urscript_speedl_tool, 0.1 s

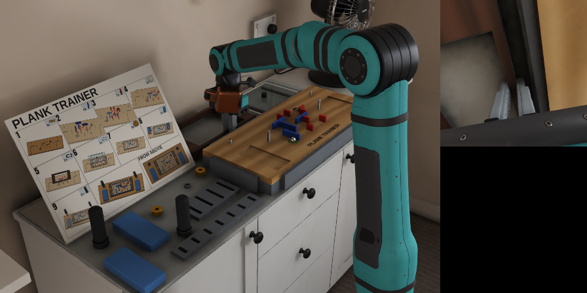R 7 754 1383, 1 100 0, 76 -1 -65, 12. Camera 792, -1 50 86, 100 3 0

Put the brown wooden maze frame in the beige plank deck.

speedl(in_tool([0.039, 0.069, -0.215, 0.00, 0.00, 0.00]), a=5)
rq_move(254)
